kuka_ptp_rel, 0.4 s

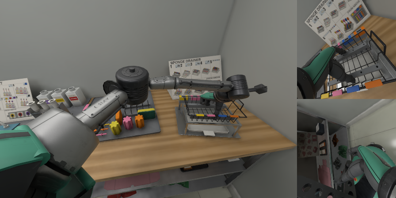R joints -52 5 13 81 139 -52 -28, 73 -222 583, 55 83 -9, 57 -45 -69, 96, tips 15 -12 123, 21 106 124, 4 106 125, -13 107 122, -28 104 102. L joints 102 10 -99 72 58 -85 98, 625 5 914, 2 -1 -100, -86 -52 -1, 94, tips 14 6 124, 24 -103 125, 6 -104 126, -11 -43 56, -22 -42 51. Torso joints 218. Base. Head 32 28. Camera 146 48 1284, 67 47 -58, 52 -85 -8

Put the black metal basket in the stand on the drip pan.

L: PTP_REL {A1 -3.45, A2 -0.53, A3 -1.27, A4 -1.01, A5 -2.73, A6 2.24, A7 1.62}
L: GRIP(77.9)
L: SET_index({index_x -0.1, index_y 0.5, index_z -0.5})
